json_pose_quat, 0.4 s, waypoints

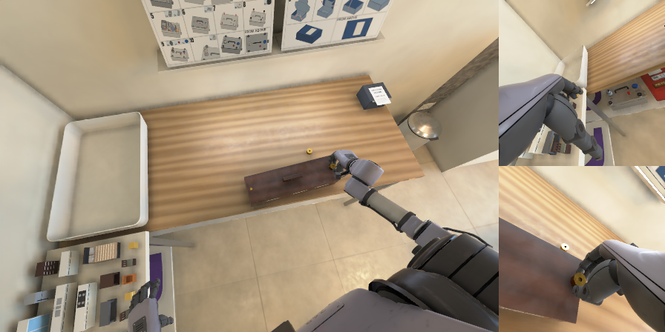R 309 -529 891, -1 1 -100, 89 -45 -1, 18, tips 14 30 124, 22 65 125, 5 61 125, -12 42 56, -28 39 51. L 223 270 1000, 12 0 -99, -99 0 -12, 96, tips 15 12 123, 26 -105 124, 5 -106 125, -16 -106 122, -40 -102 103. Base. Head -31 68. Camera 209 -30 1731, 33 -20 -92, -52 -85 0
{"right": {"position": [0.309, -0.529, 0.891], "rotation": [0.004, -0.852, -0.524, 0.001], "gripper": 0.018, "thumb": [0.014, 0.030, 0.124], "index": [0.022, 0.065, 0.125], "middle": [0.005, 0.061, 0.125], "ring": [-0.012, 0.042, 0.056], "little": [-0.028, 0.039, 0.051]}, "left": {"position": [0.223, 0.270, 1.000], "rotation": [0.044, -0.705, 0.706, -0.043], "gripper": 0.096, "thumb": [0.015, 0.012, 0.123], "index": [0.026, -0.105, 0.124], "middle": [0.005, -0.106, 0.125], "ring": [-0.016, -0.106, 0.122], "little": [-0.040, -0.102, 0.103]}, "base": [0.000, 0.000, 0.000], "head": [-0.548, 1.179]}

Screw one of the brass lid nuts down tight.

{"right": {"position": [0.311, -0.528, 0.892], "rotation": [-0.001, -0.995, -0.095, -0.001], "gripper": 0.003, "thumb": [0.018, 0.049, 0.118], "index": [0.021, 0.054, 0.123], "middle": [0.005, 0.054, 0.122], "ring": [-0.011, 0.042, 0.057], "little": [-0.027, 0.039, 0.051]}, "left": {"position": [0.224, 0.271, 1.000]}, "head": [-0.545, 1.179]}
